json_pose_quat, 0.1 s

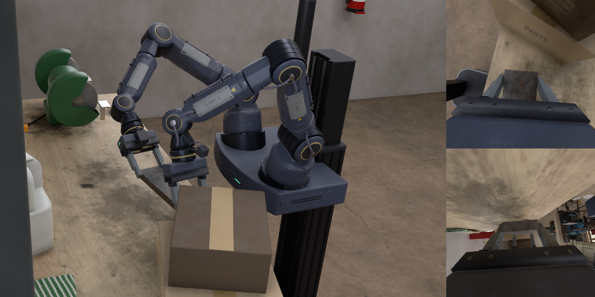R 485 81 72, -15 81 -56, -98 -18 1, 70. L 445 298 73, -7 40 -91, 98 18 0, 70. Camera 975 1469 851, -42 -80 -43, -90 42 9
{"right": {"position": [0.485, 0.081, 0.072], "rotation": [0.298, -0.677, 0.568, 0.361], "gripper": 0.070}, "left": {"position": [0.445, 0.298, 0.073], "rotation": [0.161, -0.627, -0.751, -0.134], "gripper": 0.070}}

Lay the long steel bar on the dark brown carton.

{"right": {"position": [0.484, 0.080, 0.105], "rotation": [0.299, -0.678, 0.567, 0.360], "gripper": 0.060}, "left": {"position": [0.445, 0.297, 0.108], "rotation": [0.161, -0.627, -0.751, -0.133], "gripper": 0.060}}
